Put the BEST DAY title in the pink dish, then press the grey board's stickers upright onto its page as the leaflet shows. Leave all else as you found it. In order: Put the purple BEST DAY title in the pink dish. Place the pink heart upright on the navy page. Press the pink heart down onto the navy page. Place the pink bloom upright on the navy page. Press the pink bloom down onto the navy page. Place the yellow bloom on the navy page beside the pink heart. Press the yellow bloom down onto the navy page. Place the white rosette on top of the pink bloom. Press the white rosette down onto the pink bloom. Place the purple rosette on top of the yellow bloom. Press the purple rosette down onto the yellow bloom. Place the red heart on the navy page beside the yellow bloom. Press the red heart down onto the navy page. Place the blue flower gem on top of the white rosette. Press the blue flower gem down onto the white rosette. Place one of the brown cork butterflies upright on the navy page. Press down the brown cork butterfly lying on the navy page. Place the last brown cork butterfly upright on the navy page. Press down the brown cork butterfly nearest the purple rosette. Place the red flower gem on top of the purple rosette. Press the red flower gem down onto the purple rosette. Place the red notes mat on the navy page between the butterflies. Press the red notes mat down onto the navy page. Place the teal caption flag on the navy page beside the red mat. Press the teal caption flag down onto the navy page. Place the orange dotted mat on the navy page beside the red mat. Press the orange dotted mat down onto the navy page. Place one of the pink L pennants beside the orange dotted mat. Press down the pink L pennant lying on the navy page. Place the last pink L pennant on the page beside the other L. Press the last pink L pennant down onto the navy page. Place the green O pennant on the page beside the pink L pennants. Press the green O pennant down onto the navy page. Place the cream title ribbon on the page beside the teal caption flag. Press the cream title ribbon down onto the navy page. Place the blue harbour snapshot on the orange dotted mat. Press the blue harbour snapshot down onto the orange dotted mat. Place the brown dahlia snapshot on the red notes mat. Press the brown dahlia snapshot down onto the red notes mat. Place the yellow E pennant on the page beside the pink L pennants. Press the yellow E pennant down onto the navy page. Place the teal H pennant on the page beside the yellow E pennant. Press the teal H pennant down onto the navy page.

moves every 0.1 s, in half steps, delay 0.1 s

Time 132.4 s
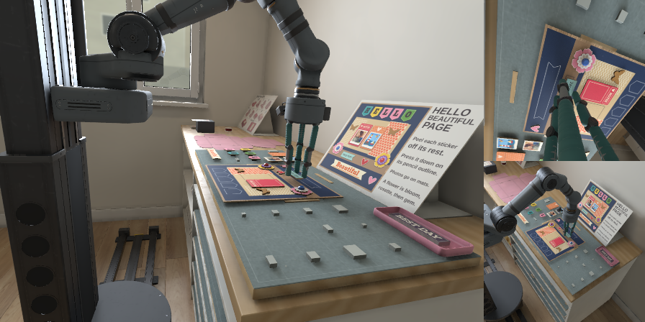C514 R543549424500600500474500403033e500435417

R498498500500500500500
hold
R500502500
R502512500
R502520500498500502500
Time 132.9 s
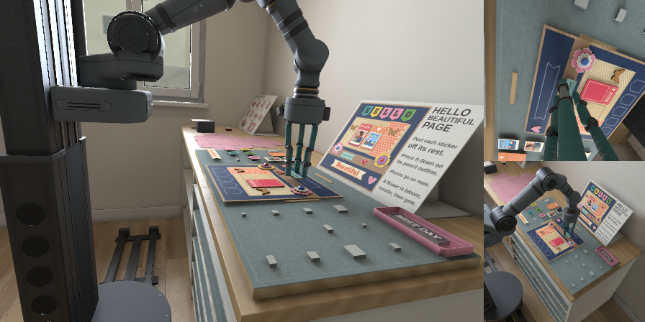C514 R542549424500600500474499403033e500435417

R502520500e506520501
R500516502
R498510500
R500506500500500498510
R500502500500502500509
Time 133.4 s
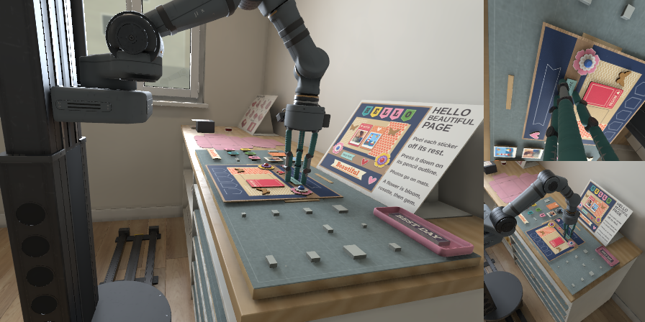C514 R543554424499600499474498404033e502439418

hold
hold
hold
hold
hold
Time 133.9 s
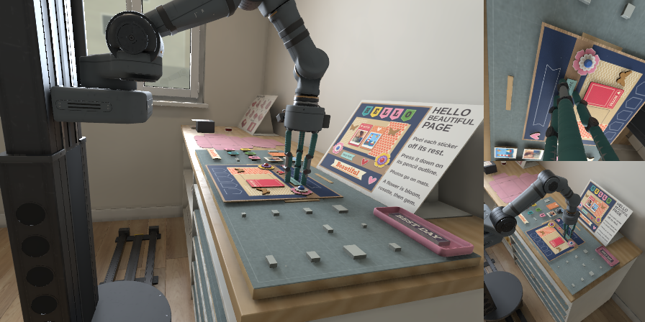C514 R543554424499600499473498404040e502439418

hold
hold
hold
R500490500
R500482500
R496488499
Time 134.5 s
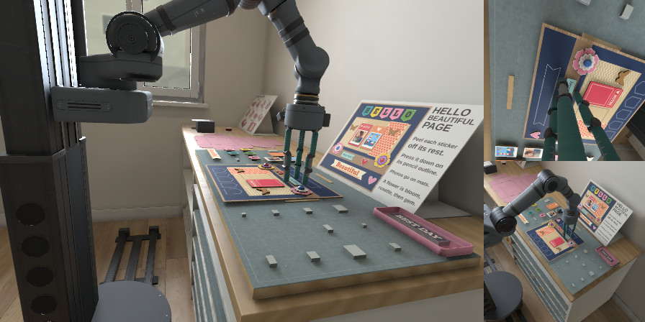C514 R543552424499600499473498404042e501438418

R491498495500498500478
R489500495
R489500495
R489500495
R490500497
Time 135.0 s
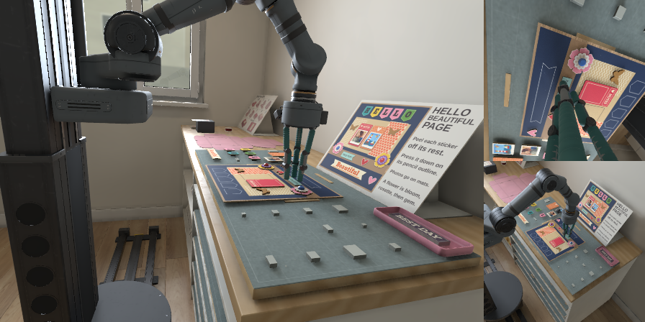C514 R540551423499600499474499404020e500436417

R494506499
R498512498
R500512498
R502510500
hold
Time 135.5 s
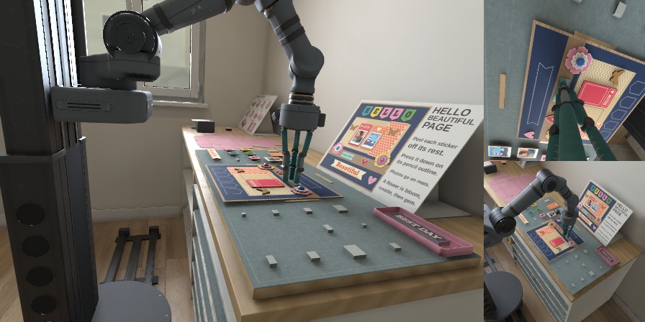C514 R539553423499600499474499404020e500437417

hold
R502492500
R502478502500502500500
R501460510500506500500
R499454526500508500540
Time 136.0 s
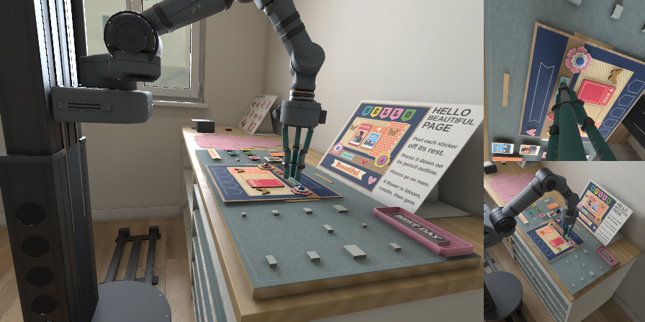C514 R539548424499600499472499404020e498434417

R506468564498512498540
R510486599498518498540
R511496620496520499540
R511500624498520498540
R511500624498518498540
